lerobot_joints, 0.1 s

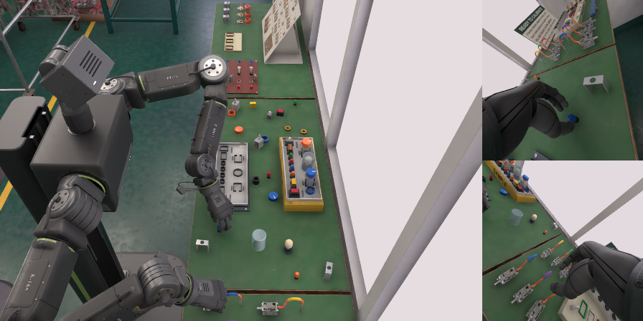R joints 117 103 -103 131 85 -67 15, 391 -366 191, 0 0 -100, 97 26 0, 16, tips 12 19 104, 12 59 105, 6 37 62, -8 33 56, -18 33 50. L joints 100 19 -120 123 40 -46 79, 388 -54 41, 0 -1 -100, -64 77 -1, 25, tips 12 -21 104, 20 -59 105, 5 -59 105, -8 -34 55, -18 -32 50. Torso joints 721. Base. Camera 455 -754 1090, 0 68 -74, 100 1 1
{"right_j1.pos": 116.5, "right_j2.pos": 102.6, "right_j3.pos": -103.0, "right_j4.pos": 131.0, "right_j5.pos": 84.8, "right_j6.pos": -67.4, "right_j7.pos": 15.3, "right_grip.pos": 20, "right_thumb_x.pos": 12.3, "right_thumb_y.pos": 19.4, "right_thumb_z.pos": 104.1, "right_index_x.pos": 12.5, "right_index_y.pos": 59.1, "right_index_z.pos": 105.5, "right_middle_x.pos": 5.7, "right_middle_y.pos": 36.9, "right_middle_z.pos": 61.7, "right_ring_x.pos": -8.2, "right_ring_y.pos": 33.4, "right_ring_z.pos": 55.9, "right_little_x.pos": -17.8, "right_little_y.pos": 32.6, "right_little_z.pos": 50.0, "left_j1.pos": 99.6, "left_j2.pos": 19.1, "left_j3.pos": -120.4, "left_j4.pos": 123.3, "left_j5.pos": 40.0, "left_j6.pos": -46.2, "left_j7.pos": 79.1, "left_grip.pos": 32, "left_thumb_x.pos": 12.2, "left_thumb_y.pos": -20.5, "left_thumb_z.pos": 104.0, "left_index_x.pos": 19.7, "left_index_y.pos": -58.5, "left_index_z.pos": 105.3, "left_middle_x.pos": 5.4, "left_middle_y.pos": -58.7, "left_middle_z.pos": 105.0, "left_ring_x.pos": -8.4, "left_ring_y.pos": -33.7, "left_ring_z.pos": 55.3, "left_little_x.pos": -18.0, "left_little_y.pos": -32.5, "left_little_z.pos": 50.4, "t1.pos": 721.5, "forward.pos": 0.0, "left.pos": 0.0, "turn_left.pos": 0.0}

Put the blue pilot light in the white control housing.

{"right_j1.pos": 116.5, "right_j2.pos": 102.7, "right_j3.pos": -103.0, "right_j4.pos": 131.0, "right_j5.pos": 84.8, "right_j6.pos": -67.3, "right_j7.pos": 15.3, "right_grip.pos": 19, "right_thumb_x.pos": 12.2, "right_thumb_y.pos": 19.3, "right_thumb_z.pos": 104.1, "right_index_x.pos": 12.4, "right_index_y.pos": 59.1, "right_index_z.pos": 105.5, "right_middle_x.pos": 5.7, "right_middle_y.pos": 36.9, "right_middle_z.pos": 61.8, "right_ring_x.pos": -8.3, "right_ring_y.pos": 33.4, "right_ring_z.pos": 55.9, "right_little_x.pos": -17.6, "right_little_y.pos": 32.6, "right_little_z.pos": 50.1, "left_j1.pos": 97.2, "left_j2.pos": 18.8, "left_j3.pos": -120.9, "left_j4.pos": 122.3, "left_j5.pos": 37.7, "left_j6.pos": -46.7, "left_j7.pos": 79.7, "left_grip.pos": 32, "left_thumb_x.pos": 12.3, "left_thumb_y.pos": -20.3, "left_thumb_z.pos": 104.1, "left_index_x.pos": 19.6, "left_index_y.pos": -58.0, "left_index_z.pos": 105.4, "left_middle_x.pos": 5.3, "left_middle_y.pos": -58.8, "left_middle_z.pos": 105.1, "left_ring_x.pos": -8.3, "left_ring_y.pos": -33.8, "left_ring_z.pos": 54.7, "left_little_x.pos": -17.6, "left_little_y.pos": -32.5, "left_little_z.pos": 49.6, "t1.pos": 721.5, "forward.pos": 0.0, "left.pos": 0.2, "turn_left.pos": 0.0}
